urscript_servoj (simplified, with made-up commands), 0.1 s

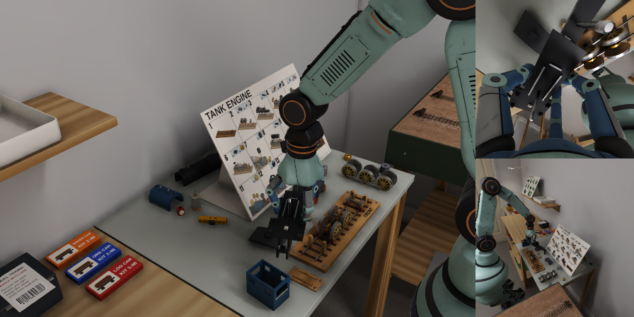R joints 17 4 130 5 37 158, 313 -97 119, 0 1 -100, -100 -1 0, 35, tips 0 -44 147, 11 11 147, -13 11 148. Torso joints 243. Base. Camera 212 699 744, 24 -82 -52, -96 -26 -3
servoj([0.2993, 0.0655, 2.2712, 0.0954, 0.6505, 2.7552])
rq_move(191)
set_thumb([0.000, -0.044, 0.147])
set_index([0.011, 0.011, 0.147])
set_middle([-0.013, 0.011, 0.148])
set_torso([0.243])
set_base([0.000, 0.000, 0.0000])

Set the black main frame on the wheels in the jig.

servoj([0.4239, 0.0113, 2.3438, 0.1245, 0.6452, 2.7387])
rq_move(219)
set_thumb([0.000, -0.032, 0.145])
set_index([0.010, 0.005, 0.146])
set_middle([-0.012, 0.005, 0.147])
